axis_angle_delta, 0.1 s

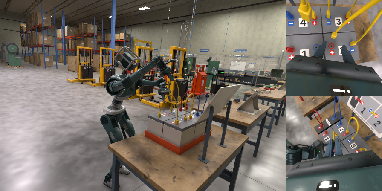R 546 -134 526, 50 48 -72, 69 -73 0, 6. L 519 -92 327, 49 -41 -77, -66 -75 -2, 50. Base. Camera 813 -1450 665, -35 91 -22, 92 38 7

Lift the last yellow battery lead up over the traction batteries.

right position: 0.0 0.0 0.0; rotation: 0.65 -0.76 -0.02 0.1; gripper: 0.0
left position: 0.0 0.0 0.0
base: 0.0 0.0 0.0
